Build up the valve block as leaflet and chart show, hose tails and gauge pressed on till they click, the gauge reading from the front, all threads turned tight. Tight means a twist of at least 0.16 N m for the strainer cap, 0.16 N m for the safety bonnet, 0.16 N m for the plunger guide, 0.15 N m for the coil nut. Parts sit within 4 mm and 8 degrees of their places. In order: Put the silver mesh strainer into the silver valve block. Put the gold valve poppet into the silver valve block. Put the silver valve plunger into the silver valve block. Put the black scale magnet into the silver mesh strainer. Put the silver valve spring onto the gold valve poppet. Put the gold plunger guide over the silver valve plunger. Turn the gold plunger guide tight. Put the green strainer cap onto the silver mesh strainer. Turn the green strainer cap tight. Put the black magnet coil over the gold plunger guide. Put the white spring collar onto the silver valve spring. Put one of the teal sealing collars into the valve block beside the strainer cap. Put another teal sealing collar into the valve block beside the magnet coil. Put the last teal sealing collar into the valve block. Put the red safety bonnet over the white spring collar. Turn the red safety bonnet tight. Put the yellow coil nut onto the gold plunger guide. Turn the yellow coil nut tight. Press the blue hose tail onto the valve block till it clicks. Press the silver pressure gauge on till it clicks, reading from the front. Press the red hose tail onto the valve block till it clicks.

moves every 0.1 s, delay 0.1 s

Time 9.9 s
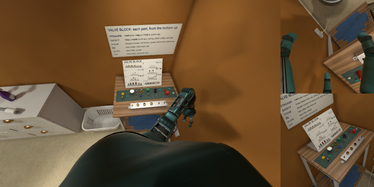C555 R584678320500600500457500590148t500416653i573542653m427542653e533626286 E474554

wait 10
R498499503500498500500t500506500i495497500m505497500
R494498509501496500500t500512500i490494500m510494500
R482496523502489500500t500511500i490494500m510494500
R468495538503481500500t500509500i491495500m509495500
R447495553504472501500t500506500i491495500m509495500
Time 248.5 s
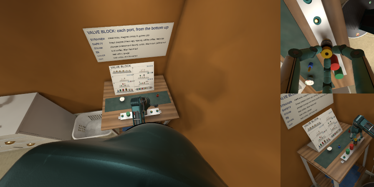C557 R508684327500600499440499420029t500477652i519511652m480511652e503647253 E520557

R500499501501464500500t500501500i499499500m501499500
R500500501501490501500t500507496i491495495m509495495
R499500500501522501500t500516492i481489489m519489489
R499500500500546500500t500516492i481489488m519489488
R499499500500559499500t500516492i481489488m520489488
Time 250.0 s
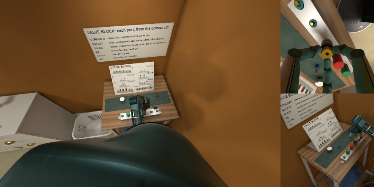C557 R508684327500600499418499443030t500476652i520511652m480512652e503647256 E520557

R500500500501443500500m503498501
R500500501501464500500t500500499i501500500m501500500
R500500501501486501500t500508496i490494495m511494495
Rt500516492i480489488m521488487
R500500500500500500500t500512495i484491491m516491491
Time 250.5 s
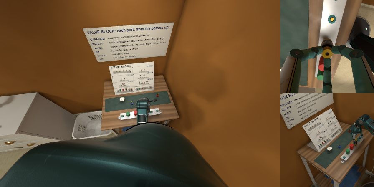C557 R508684328500600500480500402024t500479651i518510652m482510652e504648248 E520557

R500499500t500512494i483490490m517490490
Rt500513493i482490489m518490489
R500499500500504500500t500514493i481489489m519489489
R500499500500524500500m519489488
R500499499500546500500t500514493i480489488m520489488
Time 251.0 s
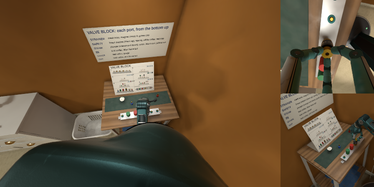C557 R508684327500600500478500402021t500481651i516509651m484509651e504648247 E520557

R500499500500559500500t500516492i479488487m521488486
R500499500500562500500t500513494i483490490m517490490
R500499500500562500500t500505498i494497497m506496497
R500499500500557499500t500499500i501500500m499500500
R501499500500536499500t500499500i501501500m499501500
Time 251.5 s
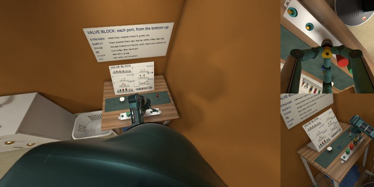C557 R508684327500600500404500472022t500480651i516510651m483510652e502646258 E520557

R500499500499509500500t500498500i501501500m499501500
R500500499499477501500t500498500i501501500m498501500
R500500499499454501500t500497500i502501500
R501500499500442500500t500498500
R500500499501439500500t500501501i499500501m501499501
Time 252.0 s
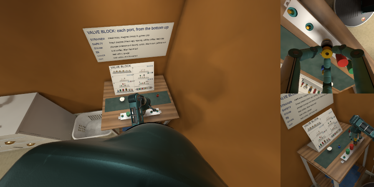C557 R508684327499600499408499462028t500477651i519511652m481511652e502646259 E520557

R500500500501439500500i498499501m503498501
R500500500501444500500t500503501i497498501
R500500501501465501500i499499500m501500500
R500500500501491501500t500507497i491495496m509495495
R500500500500522500500t500516492i481489489m520489488
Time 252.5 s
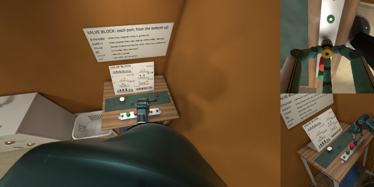C557 R508684327500600499477499403025t500478653i518510653m482510653e504648248 E520557

R500500500500546500500t500523487i473484481m528484480
R499499500500558500500t500522488m528484481
R499499500501561499500t500516492i480489488m521488487
R499499500500561499500t500505498i493496497m508496497
R500499500500557499500t500499500i501500500m499500500
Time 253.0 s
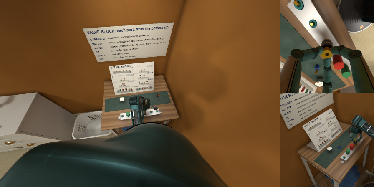C557 R508685327500600500418500443020t500481651i515509651m484509652e503647255 E520557

R500499501500537500500t500498500i501501500m499501500
R500499501499510500500t500498500i502501500m499501500
R500499500499478500500t500498500i502501500m498501500
R500500499499454500500t500497500i502501500m497502500
R500500499500442500500
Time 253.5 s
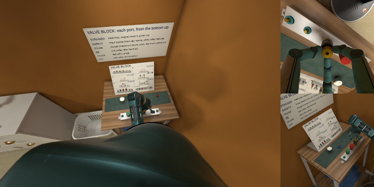C557 R508684327500600500404500472028t500477652i519511652m481511652e501646262 E520557

R501500499500439500500t500502501i498499501m502499501
R500500499501439500500i497498501
R500500500501444501500t500504500i496498500m504498500
R500500501501464501500t500502499i497498498m503498498
R501500501501490500500t500509496i488493494m512493494
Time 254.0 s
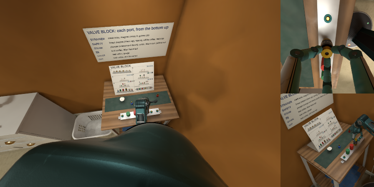C557 R508684327500600499474499403025t500478653i517510653m482510653e504647249 E520557

R500500500500522500500t500517491i478488486m522487486
R500500500500546500500t500522488i473484481m528484481
R500499501500559500500
R500499501500561499500t500516493i480489488m520488488
R501499501500561499500t500505498i493496497m507496497
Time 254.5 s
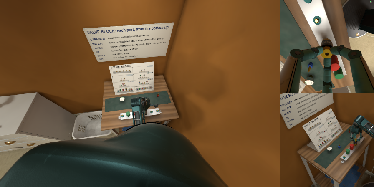C557 R508685327499600499432499427020t500480651i515509651m484509651e504647252 E520557

R501499500500557499500t500499500i501500500m499500500
R501499500500537499500t500499500i501501500m499501500
R501499500499510500500t500498500i501501500m499501500
R501500500499477501500t500498500i501501500m499501500
R500500499499453501500t500497499i502501499m498501499
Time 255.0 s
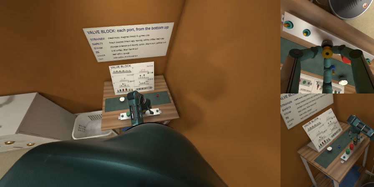C557 R508684327500600500401500488026t500478652i518510652m482511652e501645263 E520557

R500500498500442500500t500499500i502501499
R500500499501440500500t500501501i501500500m502499500
R500500500501439500500t500502501i502501501
R500500500501443500500t500503501
R500500501501464501500m500500501
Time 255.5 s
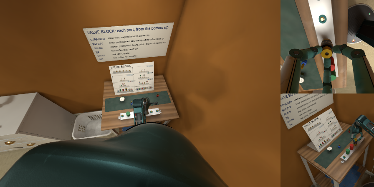C557 R508684328501600499459499409028t500478652i520512652m482510652e504647250 E520557

R500500500501491501500t500507497i491495496m508496496
R500500500500523500500t500515493i481489490m518490490
R500500499500546500500t500513493i483490491
R500500500500558500500t500514493i485491492m517490490
R500499500500561500500t500511495i488493494m514492492
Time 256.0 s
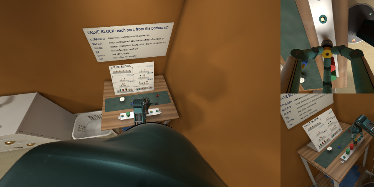C557 R508685327500600500440500420021t500480652i516509650m484509651e504647250 E520557

R500499500500561499500t500504499i496498498m505497498
R500499500500557499500t500499500i501500500m499500500
R500499500500536499500t500498500i501501500
R500499500500514500500t500498500i502501500m499501500
Rt500497500i502501500m498501500
